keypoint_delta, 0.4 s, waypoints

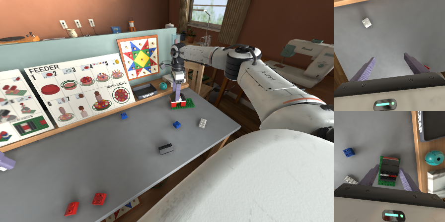R 56 429 602, 0 100 0, -14 0 99, 74. L -520 350 109, 0 100 0, 86 0 51, 106. Base. Head -37 44. Camera 514, 0 69 72, 100 0 0

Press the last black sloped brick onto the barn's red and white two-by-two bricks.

R490470450483500499517500501 L499499500501500500501501500 B500500500 E501500
